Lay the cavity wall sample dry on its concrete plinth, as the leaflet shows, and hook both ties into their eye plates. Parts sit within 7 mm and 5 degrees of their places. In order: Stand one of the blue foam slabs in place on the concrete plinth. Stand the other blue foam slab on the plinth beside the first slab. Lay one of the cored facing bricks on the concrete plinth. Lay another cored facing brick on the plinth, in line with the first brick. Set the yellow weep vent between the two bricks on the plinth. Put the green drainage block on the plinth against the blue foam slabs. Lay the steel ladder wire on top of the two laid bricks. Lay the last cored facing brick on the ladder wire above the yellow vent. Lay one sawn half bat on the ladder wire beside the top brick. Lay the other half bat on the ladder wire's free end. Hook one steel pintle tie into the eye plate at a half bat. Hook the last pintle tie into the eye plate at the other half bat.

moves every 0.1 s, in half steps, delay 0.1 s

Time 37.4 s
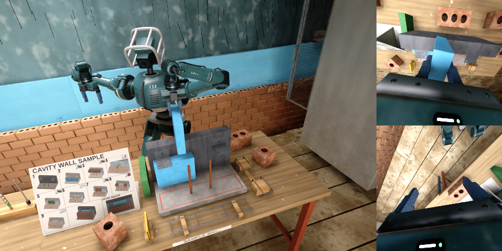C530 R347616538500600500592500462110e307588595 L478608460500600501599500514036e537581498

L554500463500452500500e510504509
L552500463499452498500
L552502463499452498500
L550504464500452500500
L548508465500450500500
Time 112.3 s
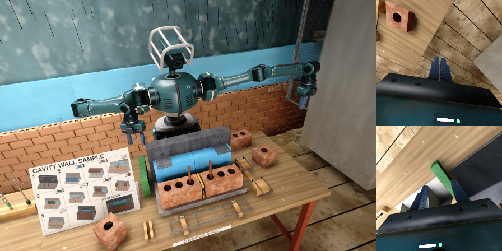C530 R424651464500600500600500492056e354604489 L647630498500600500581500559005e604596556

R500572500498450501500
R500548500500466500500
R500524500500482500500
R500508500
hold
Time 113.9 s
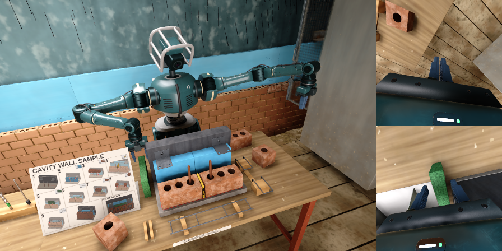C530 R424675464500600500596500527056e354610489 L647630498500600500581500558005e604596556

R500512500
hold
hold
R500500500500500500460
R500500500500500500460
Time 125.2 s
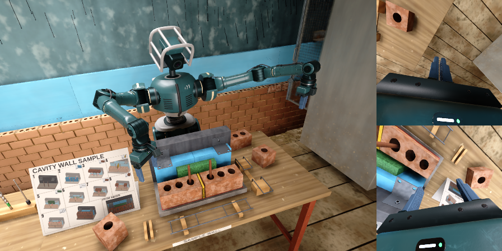C530 R447645405500600500453501412081e399584462 L647630498500600500581500558005e604596556

hold
hold
hold
B499500504
B497502515
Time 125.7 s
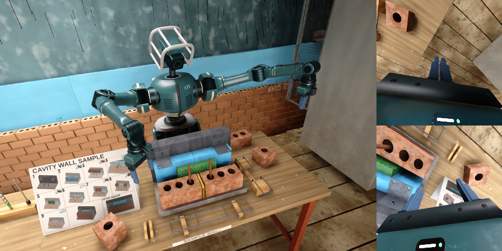C530 R445645403500600500450500413081e398584462 L647630498500600500581500559005e604596556

B493503531
B489504546
B487505557
B485506564
B485506566
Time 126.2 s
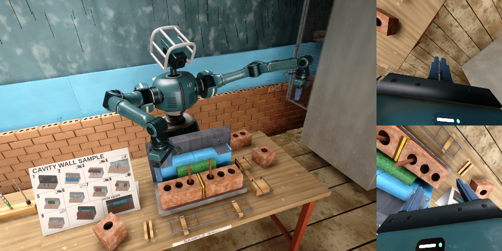C530 R466645406500600500462500407081e412584458 L654630527500600500572500569005e604596578

R498500501 B485506564
B487505558
B489504548
B493503534
B496502518
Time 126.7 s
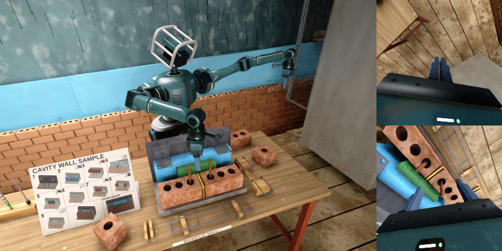C530 R504645419500600500486500401081e437584456 L657630582500600500554500584005e596596617

B499501509
B500502515
B499503530
B497505546
B496506557
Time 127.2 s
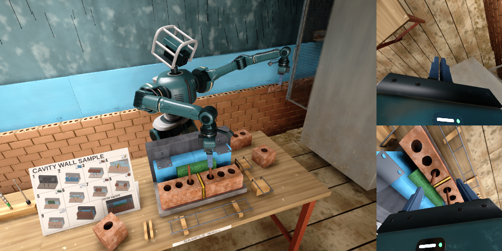C530 R517645423500600500494500400081e447584455 L656630598500600500546500589005e592596628

B496507564
B496507567
B496507564
B496506557
B497505547
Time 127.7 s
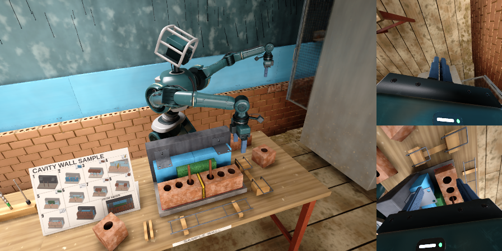C530 R550645441500600500517500401081e477584457 L647630643500600500525500597005e577596660

B498503533
B499502517
hold
hold
R500500500
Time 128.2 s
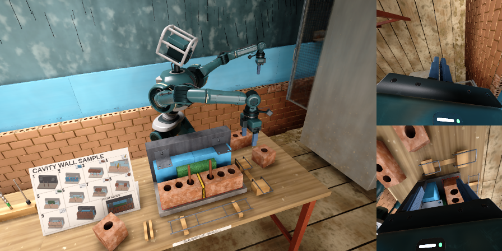C530 R564645452500600500527500404081e490584461 L639630663500600500515500599005e567596673

hold
hold
hold
R497502497
R483510481
R468520459
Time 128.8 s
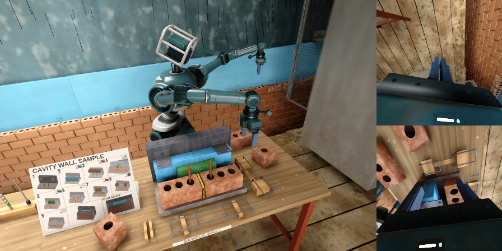C530 R564645452500600500527500404081e489584460 L639630663500600500515500599005e567596673

R453530439
R443536431e449530467
R440538428e448536468
R439536426e453530474
R440536423e457522481
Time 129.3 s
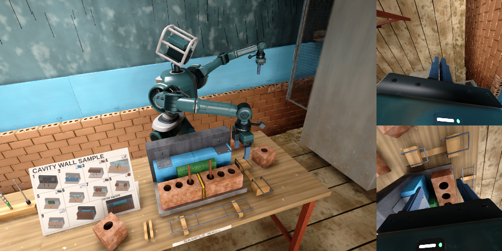C530 R551653436500600500527500404081e478590453 L639630663500600500515500599005e567596673

R441536425
R439538426
R439538426e463538485
R439538426
R439538426498500501500
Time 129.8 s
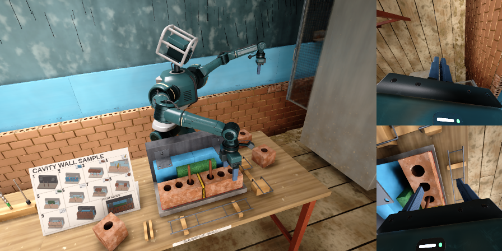C530 R534664415500600500527500404081e467598448 L639630663500600500515500599005e567596673

R442542427
R443548431
R448558437
R458566446
R474564468
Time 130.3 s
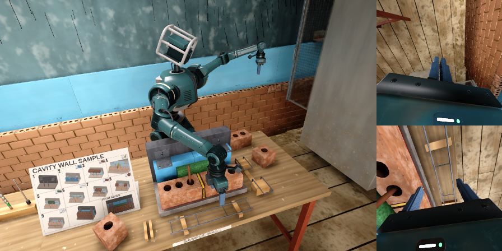C530 R517677396500600500527500404081e464607447 L639630663500600500515500599005e567596673

R490554487
R498530496
R500510500
hold
hold
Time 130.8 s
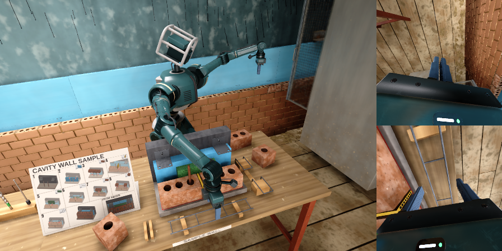C530 R514688392500600500527500404081e467614447 L639630663500600500515500599005e567596673

hold
R497518499
R496536500
R497540499501500502500
R499534498
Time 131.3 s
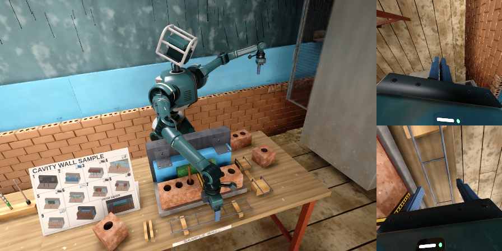C530 R513693391500600500527500404081e467616447 L639630663500600500515500599005e567596673

R500528500
R500522500
hold
hold
R500500500
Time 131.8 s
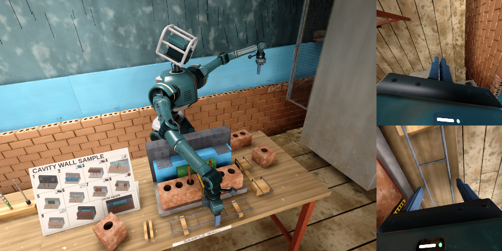C530 R513699391500600500527500404081e471620448 L639630663500600500515500599005e567596673

R498500501500500500460
R498500501500500500460
R500500500500500500460
R502500499500500500460
R502500499500500500460
R500500500500500500490
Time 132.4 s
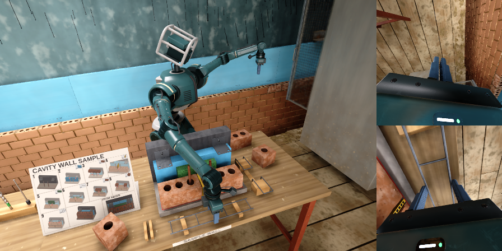C530 R513699391500600500527500404060e470620448 L639630663500600500515500599005e567596673

R500500500500500500490
R500500500500500500490
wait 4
R500472500
R501440502
R498416510
R494404518e451440497
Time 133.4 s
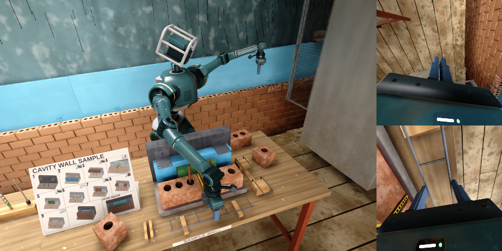C530 R513695391500600500527500404060e468616447 L639630663500600500515500599005e567596673

R492400527e445442499
R490400534e446454501
R489402537e450462504
R490404539e457466505
R487408547e453476507
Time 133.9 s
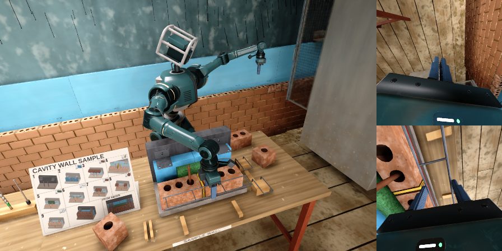C530 R511666399500600500527500404060e454602446 L639630663500600500515500599005e567596673

R484416556500502500500e449480508
R480440573
R477464585502500499500
R479490576
R484508556
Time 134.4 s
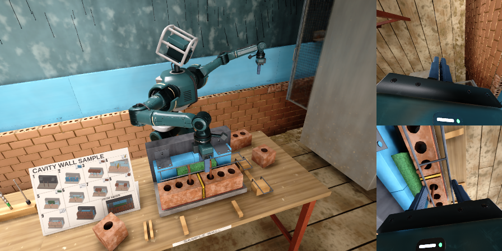C530 R506647417500600499526499404060e438599449 L639630663500600500515500599005e567596673

R493510531
hold
hold
hold
hold
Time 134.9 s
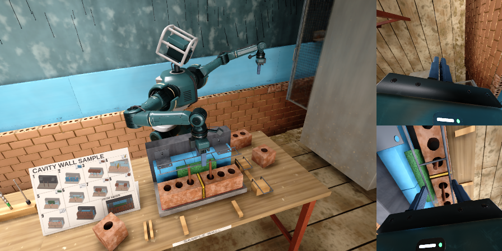C530 R504648424500600500526500404060e434602449 L639630663500600500515500599005e567596673

R497508499501500502500
R496518500
R497522499501498502500
R498522501
R500524500
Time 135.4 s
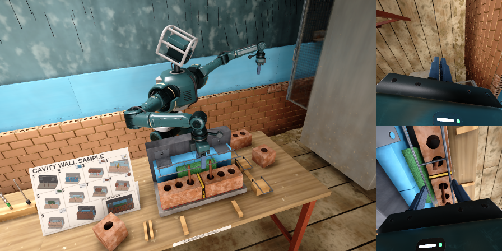C530 R504652424499600500527501404060e434602449 L639630663500600500515500599005e567596673

R500528500
R500542500
R499554503
R499560503
R500558500
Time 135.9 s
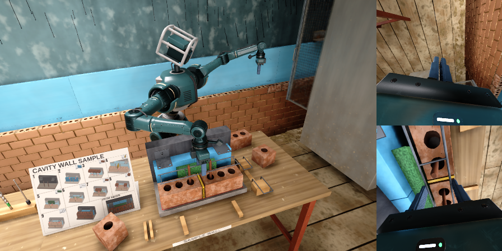C530 R504664425499600500527501404060e434605449 L639630663500600500515500599005e567596673

R500546500
R500534500
R500526500
R500520500
R500510500
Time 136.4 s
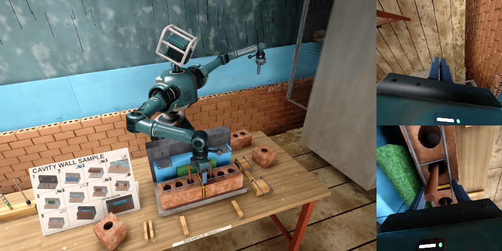C530 R504675424499600500527501404060e434607448 L639630663500600500515500599005e567596673

hold
hold
R500502500500500500510
R500502500500500500509
hold
hold
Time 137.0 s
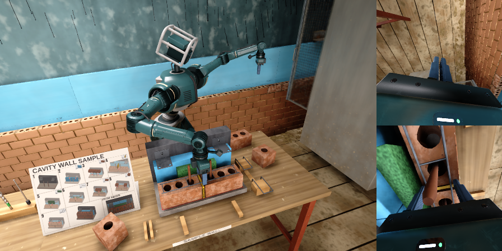C530 R504675424499600500527501404069e435607448 L639630663500600500515500599005e567596673

R498490501
R498466501
R501436502
R502414499
R509408505500500500460
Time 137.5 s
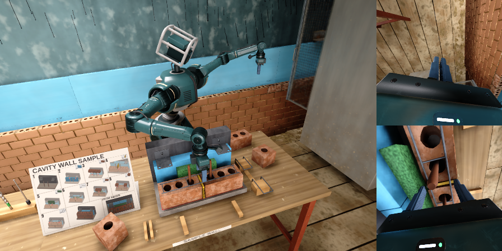C530 R504668425499600500527501404069e434606449 L639630663500600500515500599005e567596673

R520410516500500500460
R537422532500500500460
R557440550501498502460
R568454560501498502460e559456497
R572458563502498499500
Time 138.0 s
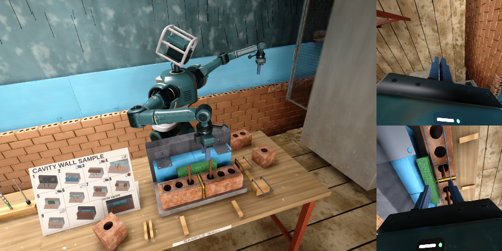C530 R512646431499600500528500404039e440600448 L639630663500600500515500599005e567596673

R572458563
R571458562
R571460562500498500500
R571462566
R568474571500498500500e569466519
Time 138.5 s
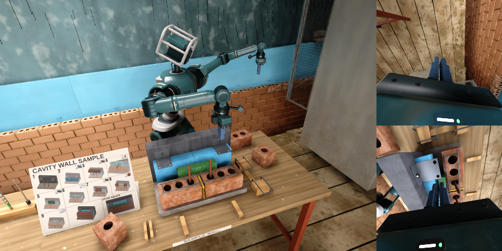C530 R532634449499600500529501404005e458589449 L639630663500600500515500599005e567596673

R566488576502496499500e566470523
R562504582501496497500
R552520584
R542538585500498500500
R534552581
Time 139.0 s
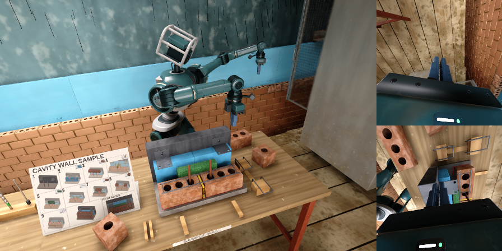C530 R549632470499600500531500405005e476583455 L639630663500600500515500599005e567596673

R527560580501498497500
R521564578501496497500e544508517
R519566577
R521566576
R521568576500498500500
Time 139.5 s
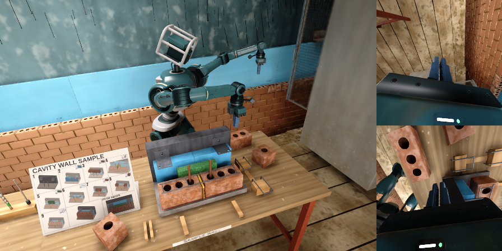C530 R557649492500600500534500406005e490585460 L639630663500600500515500599005e567596673

R521568576
R519566577502498499500
R521564576502498499500
R519558566
R514544548499498498500
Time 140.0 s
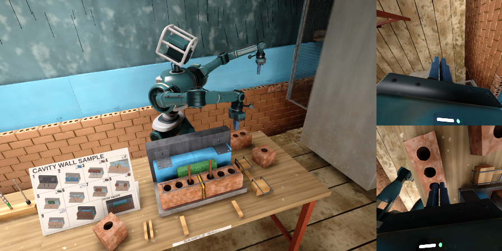C530 R563668514500600500535500406005e506593469 L639630663500600500515500599005e567596673

R506526530
R503510512
hold
hold
hold
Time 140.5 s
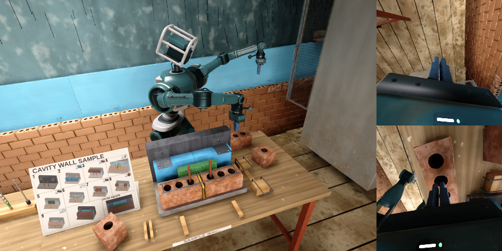C530 R565674521500600500536499407005e512596474 L639630663500600500515500599005e567596673

hold
R500522496e503506501
R501544491501498502500e504518500
R501554493
R501552497
R500538500
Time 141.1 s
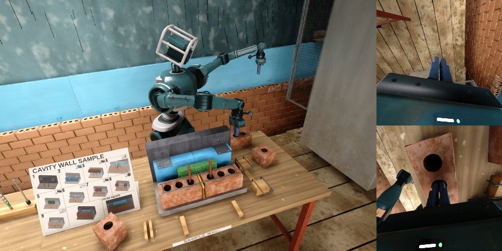C530 R565683519499600500537500407005e513600474 L639630663500600500515500599005e567596673

R497524499500500500527
R500514500
R500508500
hold
hold
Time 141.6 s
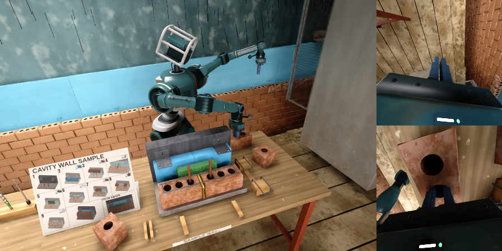C530 R565688520499600500537500407018e514603474 L639630663500600500515500599005e567596673

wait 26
R501474497
R501442497
R502402499
R495378498
R476384488
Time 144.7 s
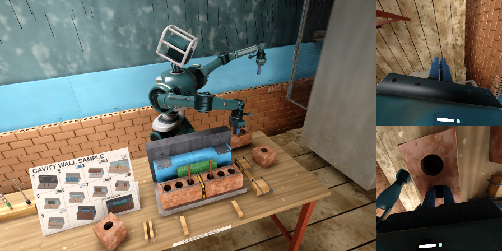C530 R564680519499600500537501407018e512599473 L639630663499600500515500599005e568596673

R456396477501502497500e444438469
R438408471
R431414468499502498500
R427420465
R429420464500502500500
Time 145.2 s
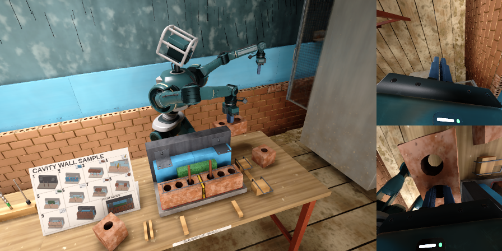C530 R551656513500600501536501407018e496585464 L639630663499600500515500599005e567596673

R429420464500504500500
R427420465
R427420465
R426420463500502500500e411484485
R428420463499504498500
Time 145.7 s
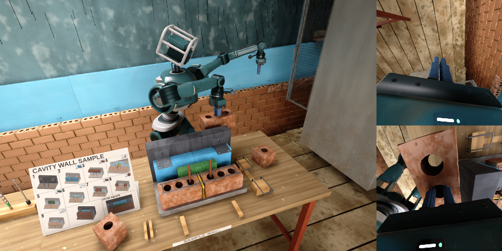C530 R531637503500600501535501406018e473580455 L639630663499600500515500599005e567596673

R429422460
R434426450498504501500
R440432438
R449444424499502498500
R458456414499504498500
